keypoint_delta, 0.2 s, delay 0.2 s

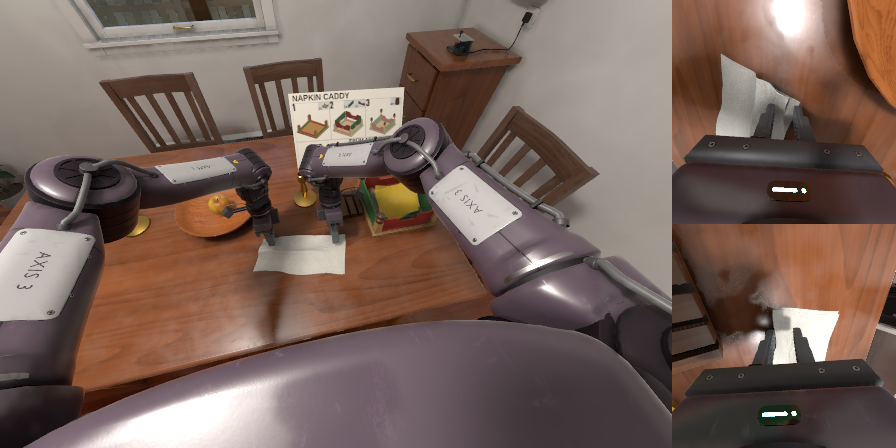R -4 640 378, 8 91 -40, 19 -41 -89, 26. L -214 645 373, 4 98 -18, -20 19 96, 26. Base. Head -12 56. Camera 665, 0 83 56, 100 0 0

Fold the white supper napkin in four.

R500496499499501504500502503 L501496500500499501500500501 B500500500
